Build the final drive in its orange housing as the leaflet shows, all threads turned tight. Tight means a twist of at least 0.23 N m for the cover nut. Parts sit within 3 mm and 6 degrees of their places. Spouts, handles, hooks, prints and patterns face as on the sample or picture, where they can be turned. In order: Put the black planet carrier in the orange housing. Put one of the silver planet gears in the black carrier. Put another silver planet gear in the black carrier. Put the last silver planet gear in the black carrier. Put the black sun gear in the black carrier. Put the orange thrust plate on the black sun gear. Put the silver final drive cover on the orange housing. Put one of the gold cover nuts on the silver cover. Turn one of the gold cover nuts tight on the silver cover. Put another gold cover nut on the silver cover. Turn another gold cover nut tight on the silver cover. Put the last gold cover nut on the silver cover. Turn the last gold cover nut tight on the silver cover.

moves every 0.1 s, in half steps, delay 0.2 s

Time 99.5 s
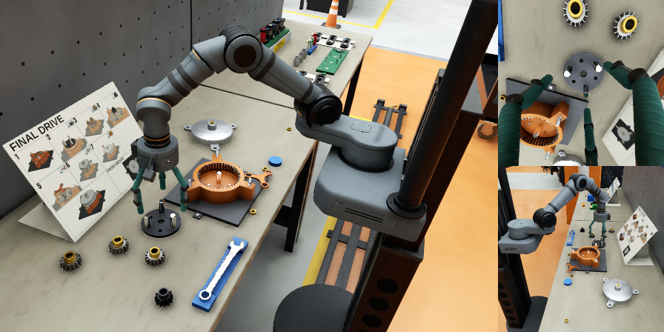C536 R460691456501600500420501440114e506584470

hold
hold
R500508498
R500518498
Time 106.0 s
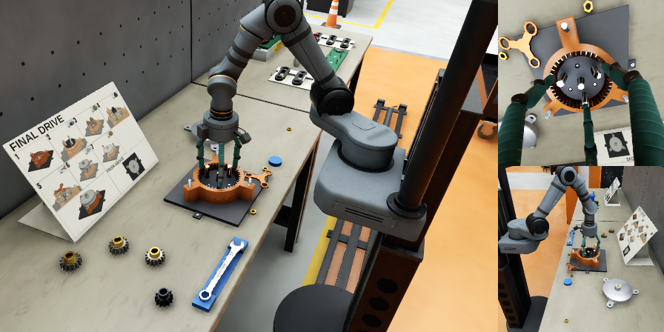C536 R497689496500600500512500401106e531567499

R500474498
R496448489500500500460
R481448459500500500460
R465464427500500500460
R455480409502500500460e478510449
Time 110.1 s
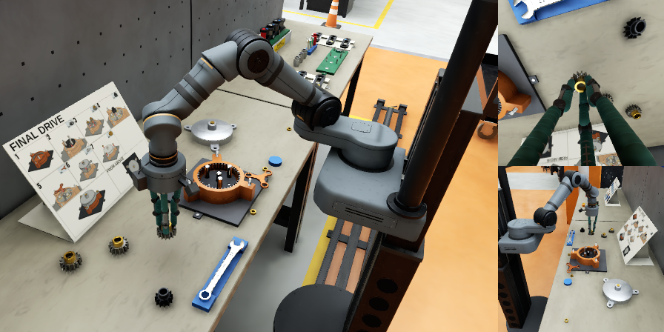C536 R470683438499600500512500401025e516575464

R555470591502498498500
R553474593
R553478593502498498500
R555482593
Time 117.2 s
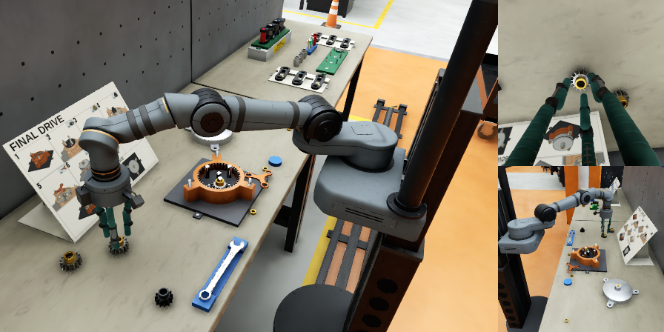C536 R436697430500600500520500402043e491613447

hold
hold
hold
R509476504
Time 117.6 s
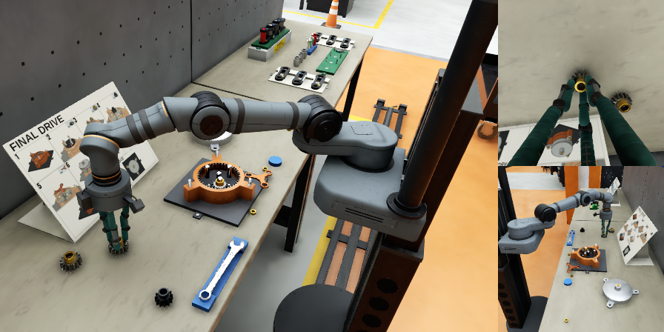C536 R436699430500600500520500402026e491614447

R521450512
R544440528
R572446543500496500500e548402556
R586454554
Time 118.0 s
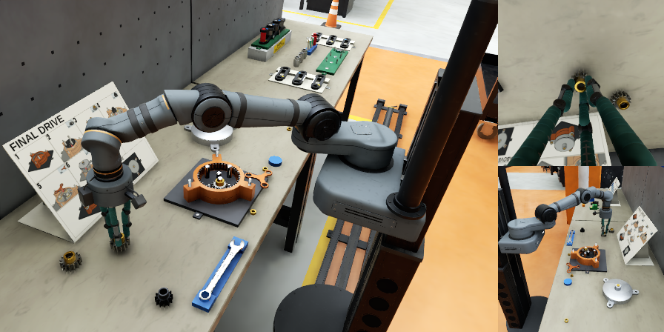C536 R439692431500600500520500402025e495601452

R590460559500494498500
R588466564499494496500
R585468567501494496500
R582472571501494496500
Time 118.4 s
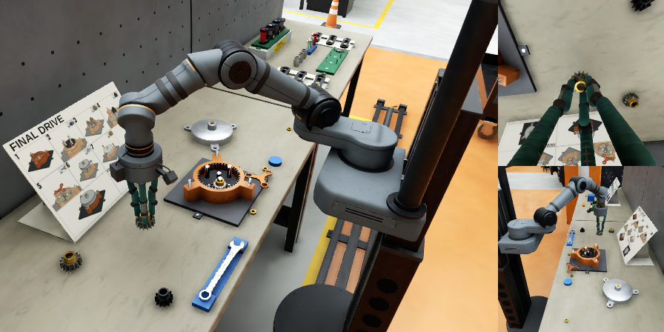C536 R457683443498600500524500403025e509582466

R581474576499494496500
R579476578500494498500
R575478581502494498500
R572482583502494498500
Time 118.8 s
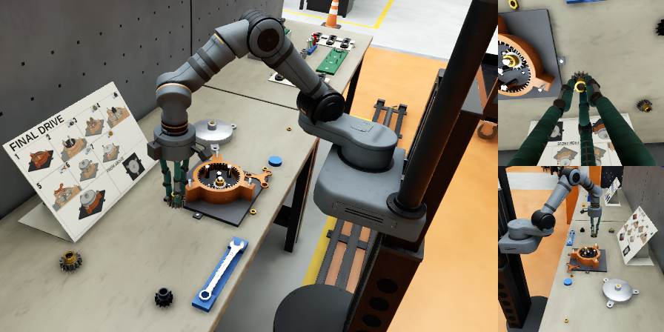C536 R475677459499600500528500404025e524570480

R568484584502494498500
R567486589499494496500
R563490591499494496500
R558496594502494498500
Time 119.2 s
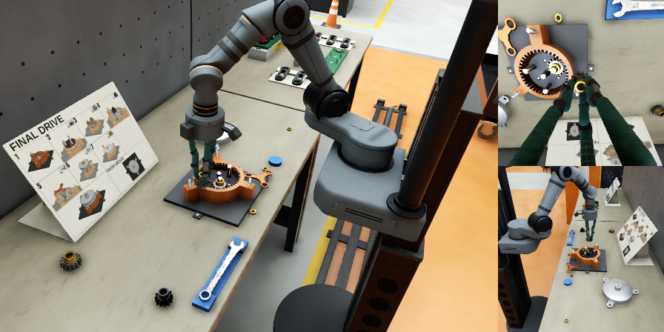C536 R491673477499600500532500405025e538562492

R553502593502494500500
R540514576502494500500
R524522550
R509518525
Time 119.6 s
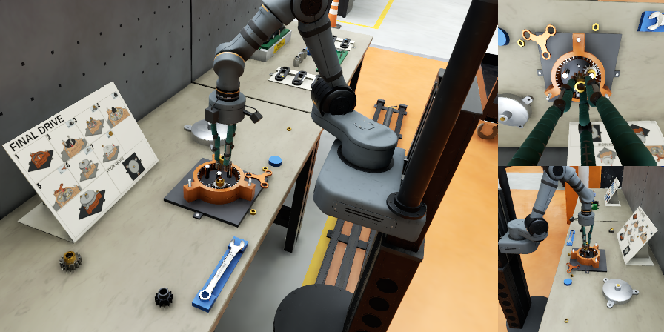C536 R503673497499600500537500407025e547559503

hold
hold
hold
hold
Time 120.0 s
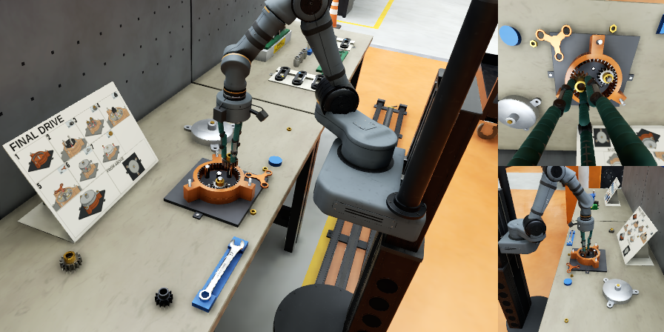C536 R505676502500600500537500407025e546560505

R500502500500504500500
R500506500500510500500
R502508500500510500500
R500508500
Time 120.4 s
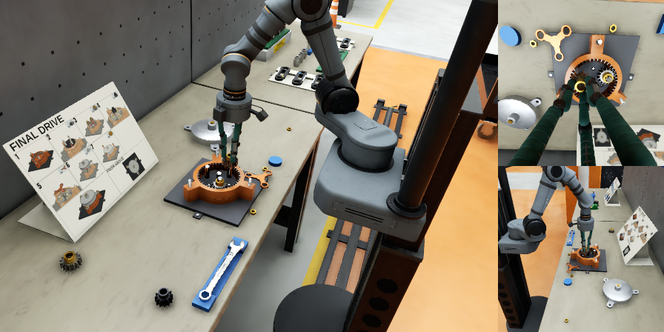C536 R505677502500600500535500406025e546560504

R500510500
R500510500
R500510500
R502510500
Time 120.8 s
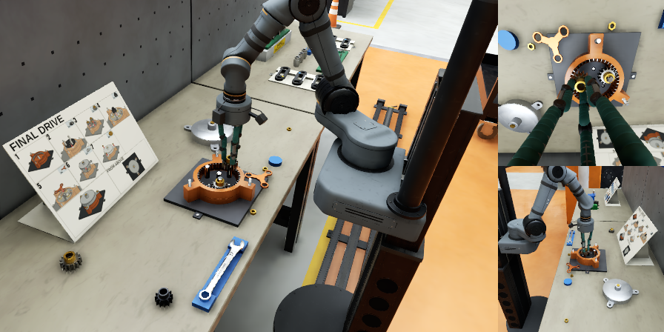C536 R505679502500600500532500405025e544561504

R502510500
R500510500
R500510500
R500508500
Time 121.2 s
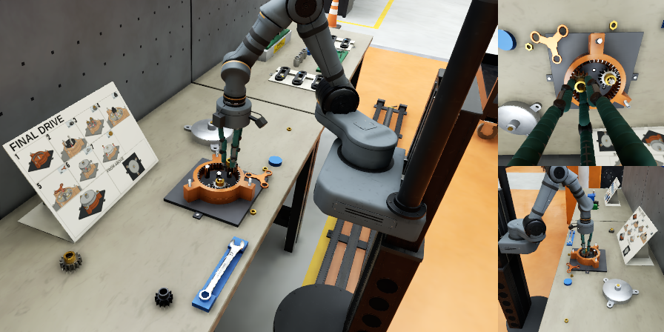C536 R505682502500600500532500405025e543562504

R500508500
R500510500
R500510500
R500510502
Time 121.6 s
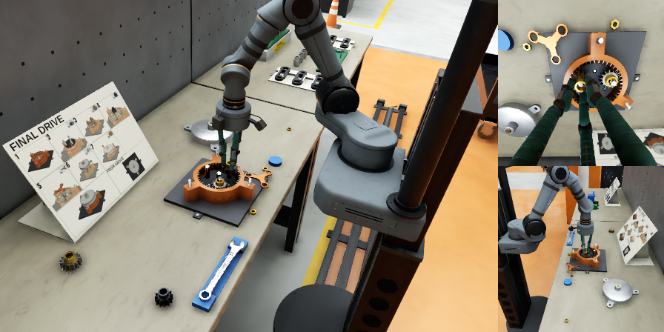C536 R505684502500600500532500405025e541563504

R500510502
R502510500
R502510500
R500510500
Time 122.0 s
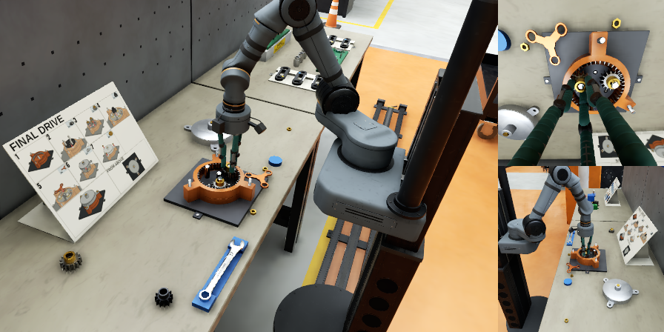C536 R505687502500600500532500405025e539564504

R500508500
R500504500
hold
hold
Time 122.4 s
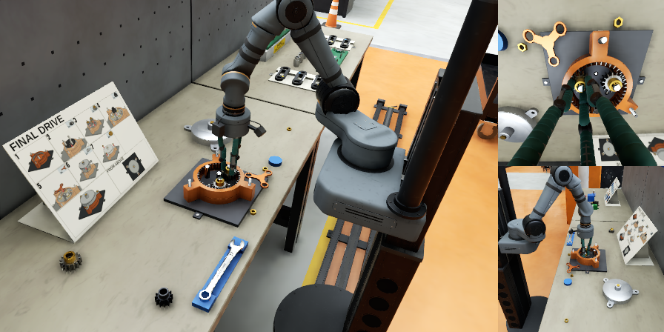C536 R505689502500600500532500405025e538565504

R500500500500500500510
R500500500500500500507
hold
hold
hold
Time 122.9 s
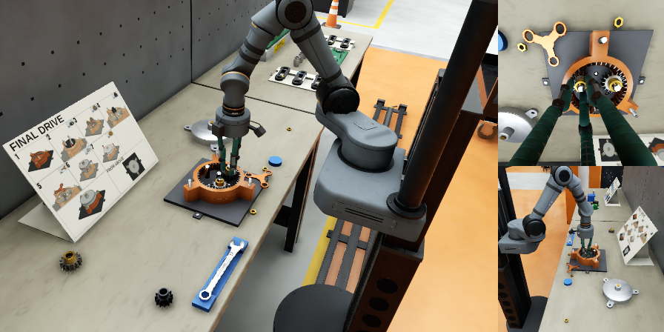C536 R505689502500600500532500405033e538565504

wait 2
R500470500
R497444496500500500528
R474436475498496502500
R447444448499494504500
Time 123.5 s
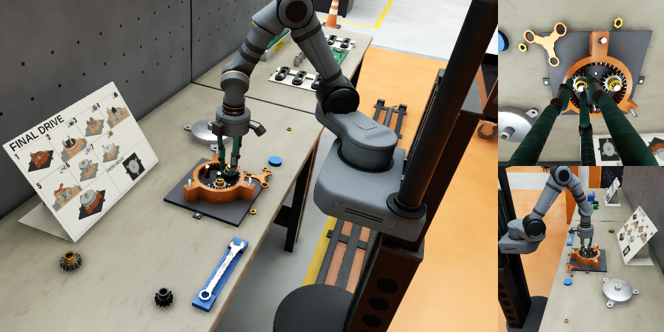C536 R505684502500600500532500405033e542562504

R427460431499492504500
R419472424497488507500
R419480424498488509500
R419484424498488511500
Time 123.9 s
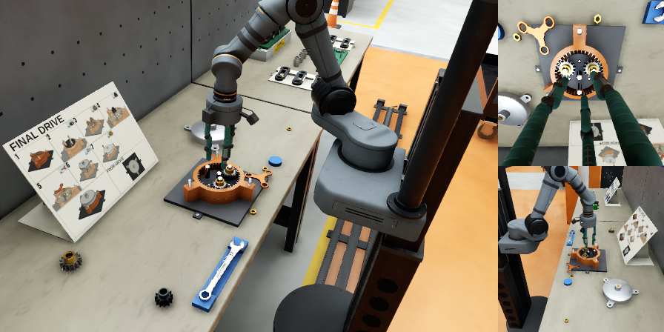C536 R493674491497600499537500407061e539562497

R421488422498488511500
R419490422498488509500e455526460
R419492422498488509500
R419496422498488511500
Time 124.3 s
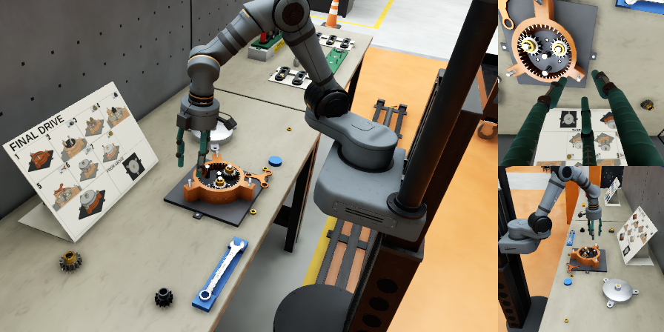C536 R476670474490600497545502411060e529566488

R419498422498488513500
R419498422498488511500
R418500425498490511500
R418504425500490512500
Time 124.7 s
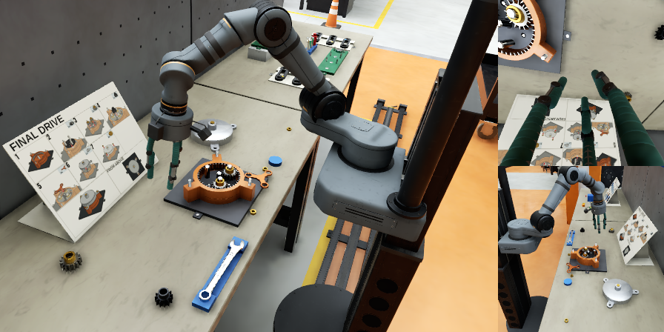C536 R458669457485599495553504415060e518573477

R419508424500488512500
R419512422498488513500
R418516425498488513500
R420520426500488512500
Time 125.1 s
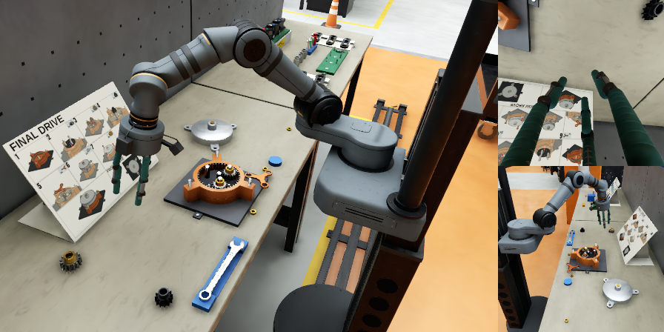C536 R440671440479598493560507420060e507583464

R422530426500490512500
R425540430500490512500
R435560442500488512500
R449576457500488512500
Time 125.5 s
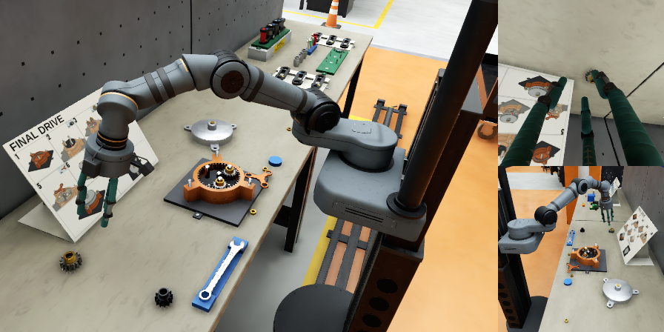C536 R423676424473596491566512425060e496599450

R469572478500492512500
R487558495500494508500
R496532503
hold
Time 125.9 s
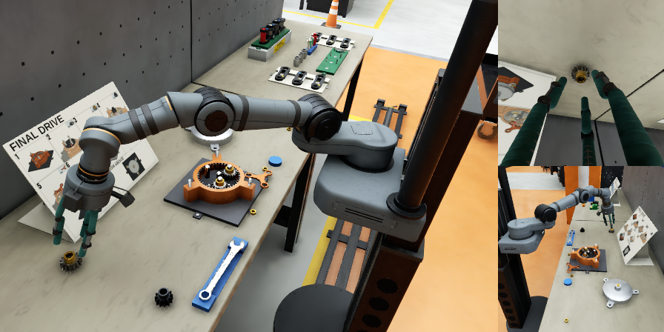C536 R415691416467594490570517431060e493612445

R500500498
R500500500500500502500
hold
hold
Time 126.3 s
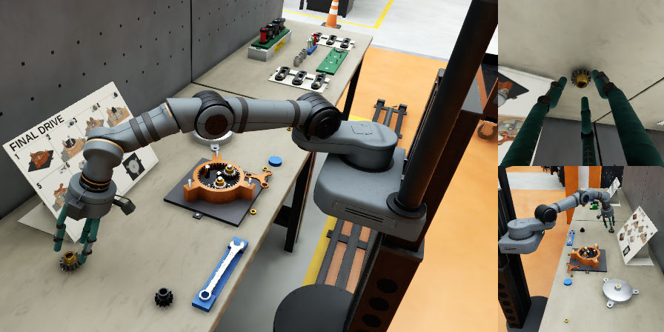C536 R414694416466593489571518431060e493612446

hold
hold
R495516497
R491532496
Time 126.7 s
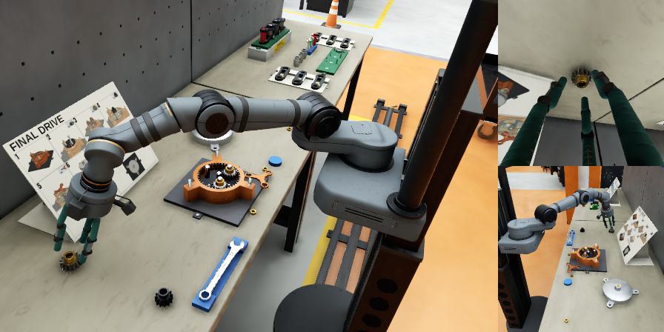C536 R414694416466593490570518431060e493612446

R489536496
R489528496500500500478
R494514499
R498506500
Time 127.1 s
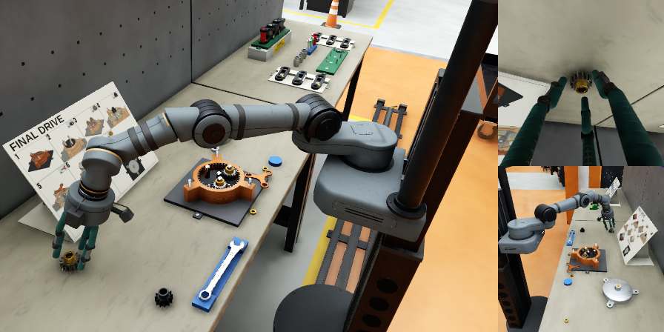C536 R412700416466593489571518431060e491620444

R498500500
hold
hold
hold
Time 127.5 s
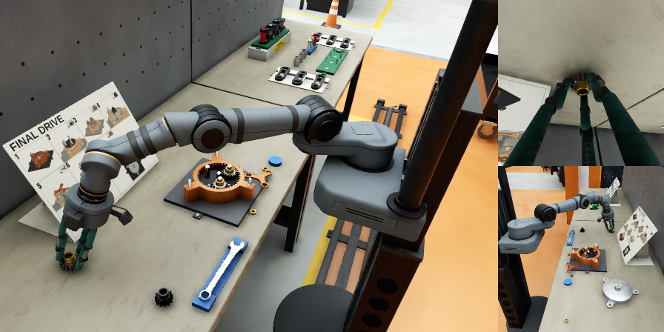C536 R412701416466593490570518431044e491620444

R500500500500500500494
hold
hold
R502494502
R509486506
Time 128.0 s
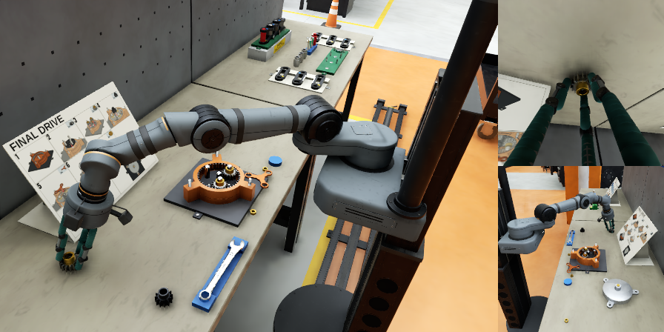C536 R412701416466594490570518431043e491620444

R529482521e515454536
R549486533
R566488544498500500500
R579492549
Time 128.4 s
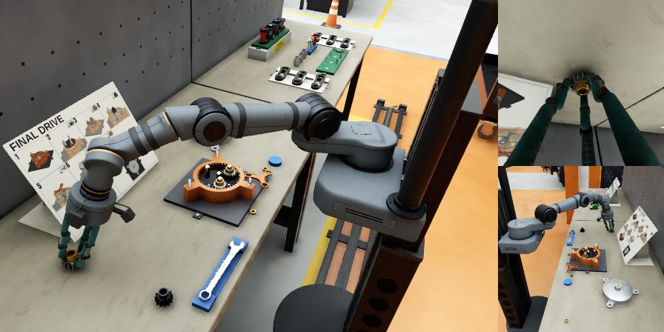C536 R416699418466593490570519431043e495612450

R590498553
R593504557
R582510551
R549516531
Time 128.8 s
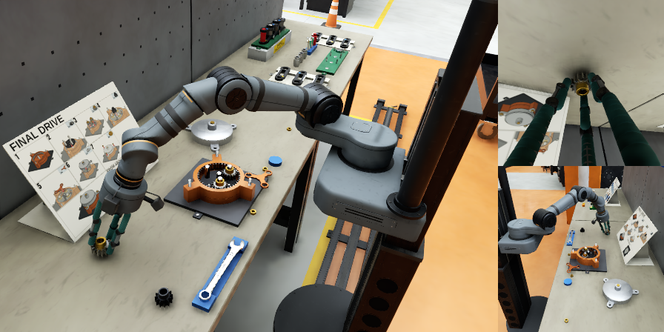C536 R434698429464593489570519431043e507598463

R518516509
R502510500
hold
hold
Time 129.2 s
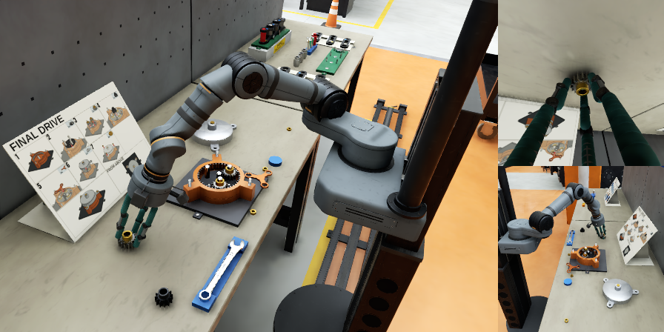C536 R443701435466593489570518431043e510596466

R500502500500500500515
hold
hold
hold
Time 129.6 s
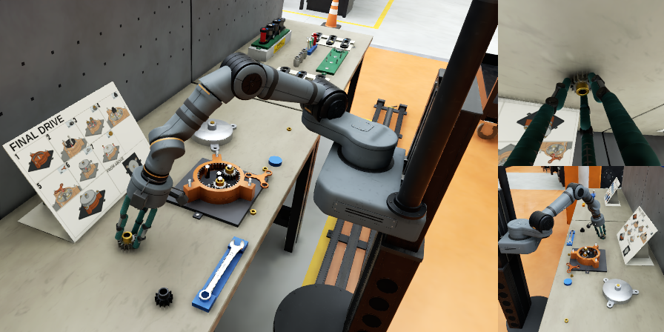C536 R443701435466593489570518431048e509597465

R498498500502500498500
R496496501505500487500
R494492499507500476500
R493490495510500467500
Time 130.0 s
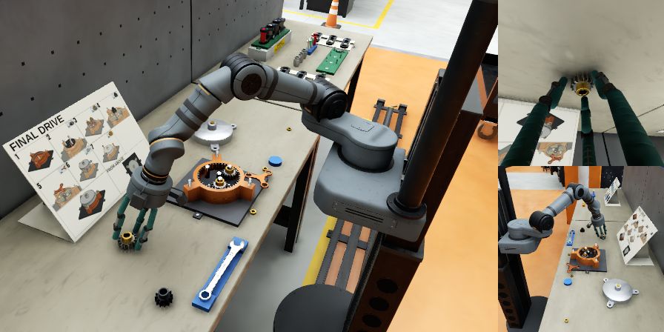C536 R442701435468594490571517431058e508597464

R493488495511500465492
R493488495512500467500
R497490496509500476500
R500496500504500487500
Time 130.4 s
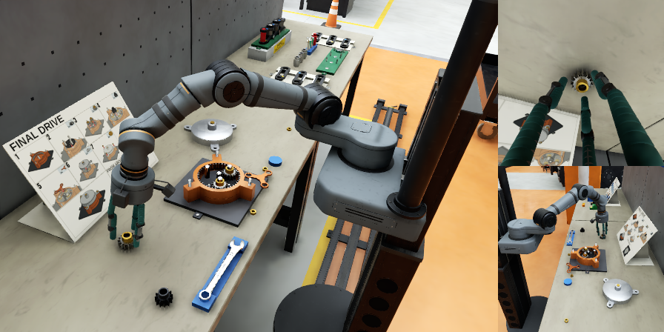C536 R441698435491600497573504432056e496603456

hold
hold
hold
hold
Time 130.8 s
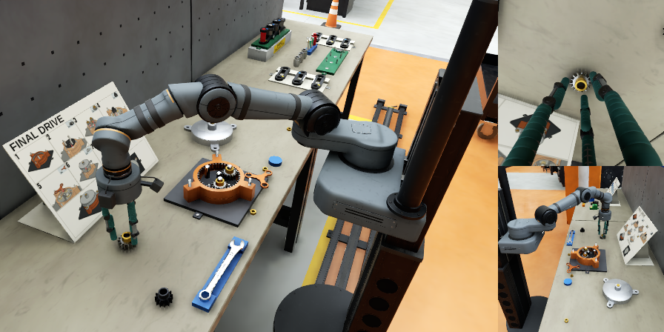C536 R441697434500600499574499432050e494606454

hold
hold
R500498498502500500494
R499500496
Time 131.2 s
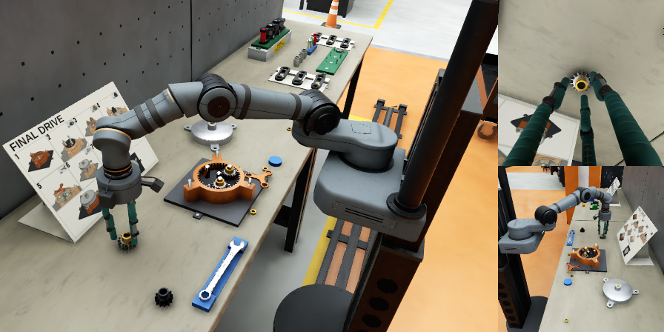C536 R441697434500600499574500432050e494606454

R500506498
R500510500500500500472
hold
R500504498
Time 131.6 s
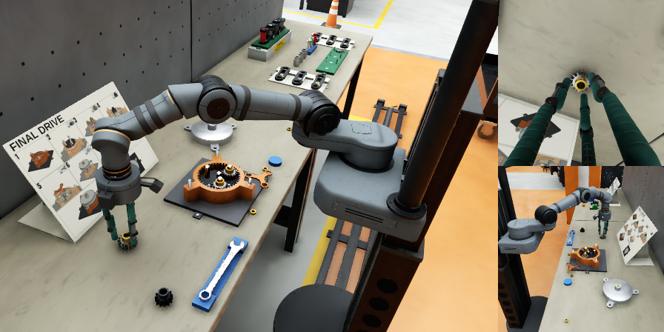C536 R441698434500600500574500432043e493607453

hold
hold
R503476505
R509450514500502500500
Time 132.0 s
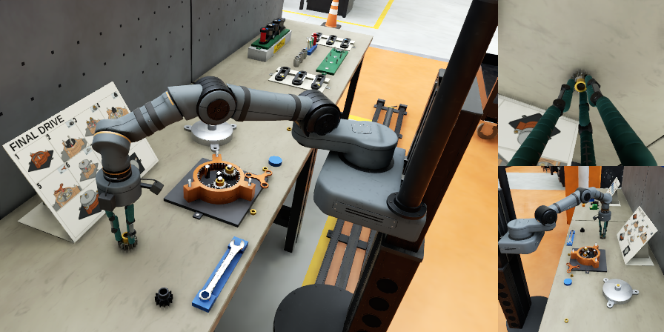C536 R441699434500600500574500432026e493607453

R526436540500506500504
R545438562500512500500
R554444575498518500500
R557452578500522498500
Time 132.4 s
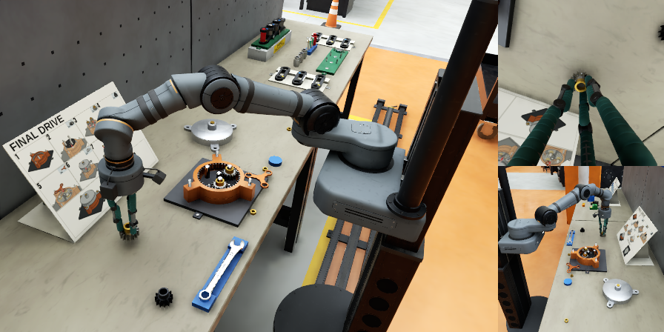C536 R444689440499600501572501430026e499594461

R559460580499522496500
R559466580500522498500
R559468582502524498500
R560468584502524498500
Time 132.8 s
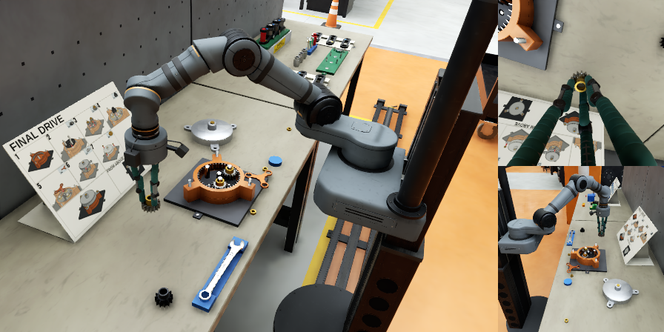C536 R457679457499600500560500420026e510579475

R559474582500524498500
R560478584500524498500
R560482584502522498500e552474557
R560486584502522498500
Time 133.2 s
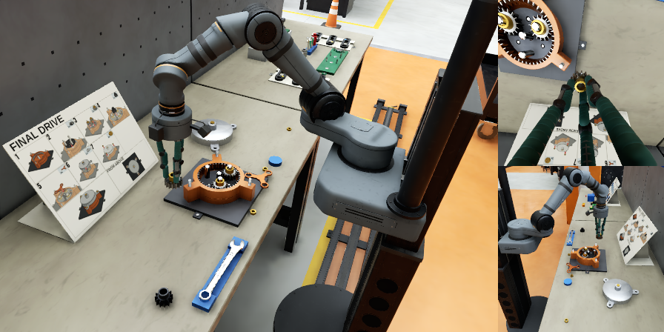C536 R470673475499600500544500410026e523570488

R560496584500522498500
R557508580500522498500
R542522559500518498500
R525528534500514498500
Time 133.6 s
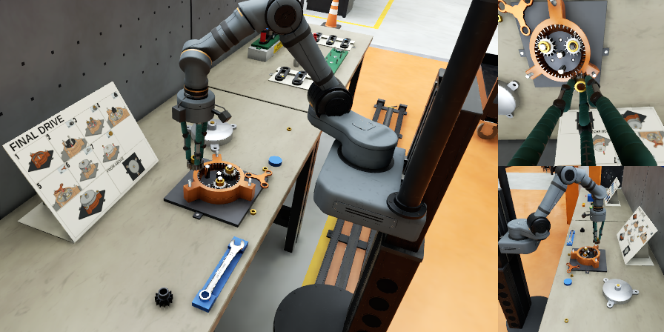C536 R483671493499600500528500404026e534565500

R511520514
hold
hold
hold
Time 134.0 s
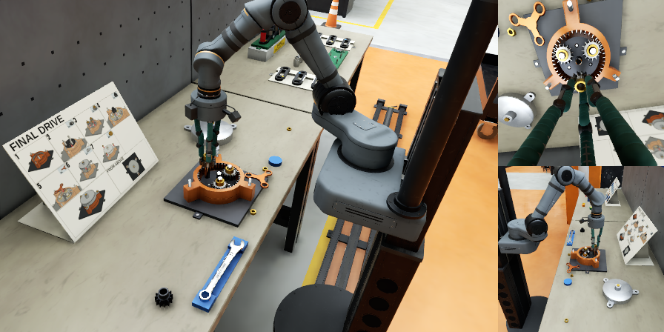C536 R488676500500600500520500402026e534566503

R500500500
R500504500
R500506500
R500508500
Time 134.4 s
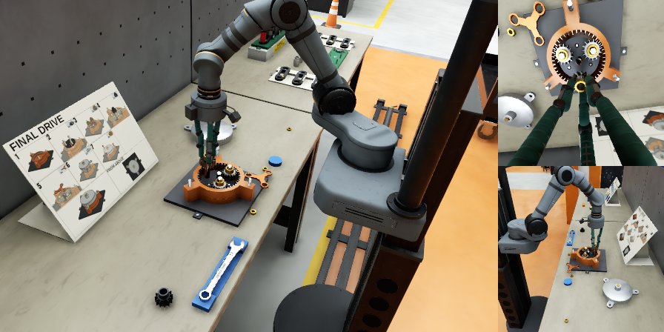C536 R488676500500600500521500402026e534566503

R502508500
R502510500
R500510498
R500510500
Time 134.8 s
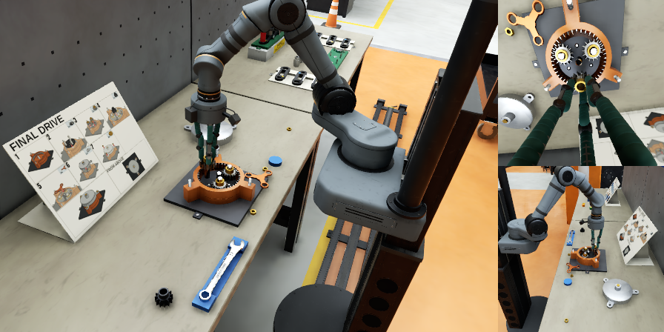C536 R488678500500600500521500402026e533567503

R500510500
R500510500
R500510500
R500510500
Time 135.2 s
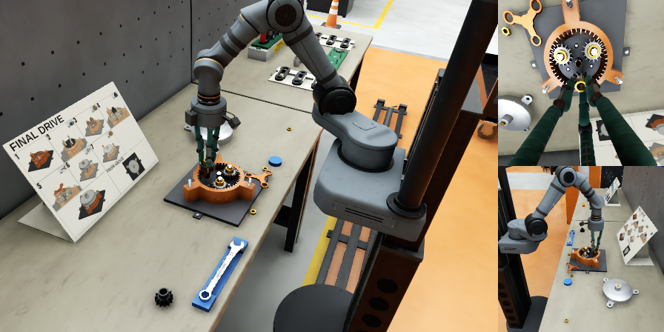C536 R488681500500600500521500402026e532568502

R500508500
R502508500
R502510500
R500510500
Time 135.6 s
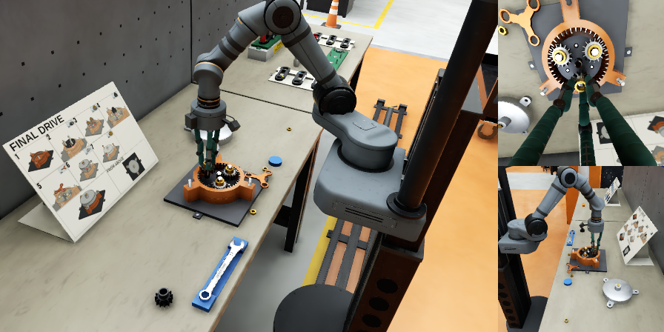C536 R488683500500600500521500402026e530569502

R500510500
R500510500
R500510500
R500510500
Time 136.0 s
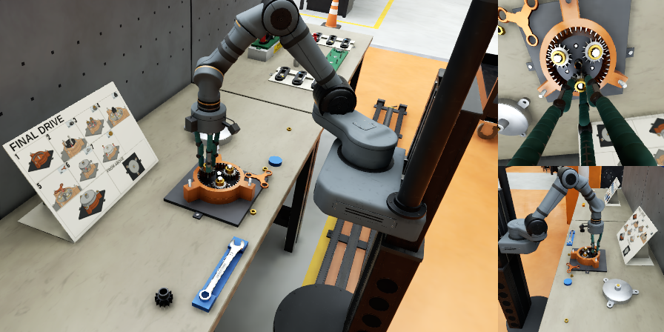C536 R488686500500600500521500402026e529570502

R500510500
R500508500
hold
hold
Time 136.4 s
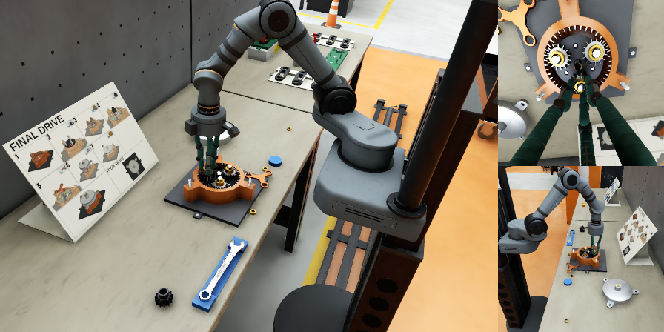C536 R488689500500600500521500402026e528571502

R500500500500500500510
R500498500500502500507
hold
hold
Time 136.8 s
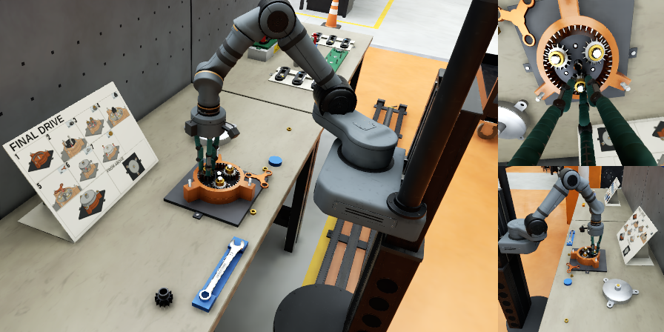C536 R488689500500600500520500402031e528571502

hold
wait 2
R500472500
R501446494500498500507
R496442462
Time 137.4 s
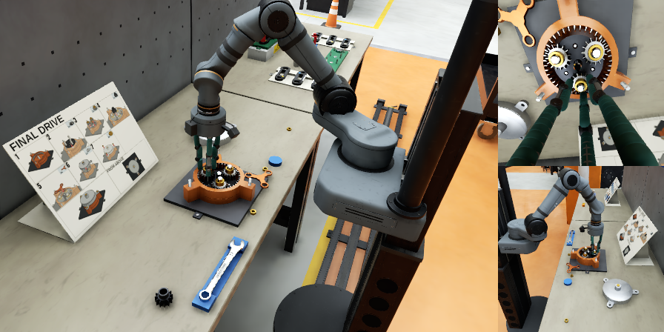C536 R488686500500600500520500402033e529570502

R489454425500496500500
R484474399502492500500
R484490391502492500500
R485498393500492498500
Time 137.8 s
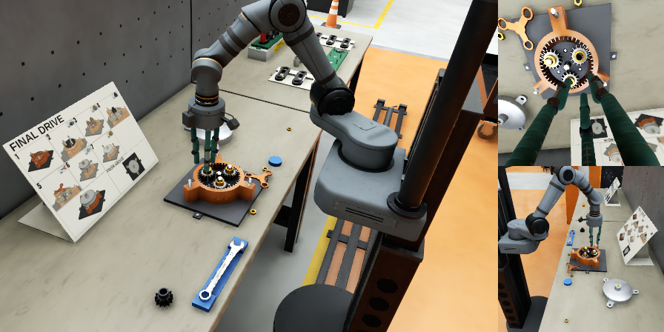C536 R486676486499600500523500403040e532566495

R484500391498492500500
R484506391498492500500
R484508391500492500500
R485510393500492500500
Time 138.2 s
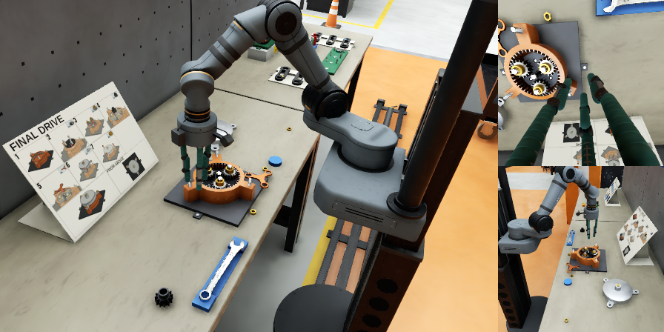C536 R482676462500600500529500404040e526568480

R484510391498490500500
R485512393498490500500e479532435
R485514393498492500500
R485516393498492500500
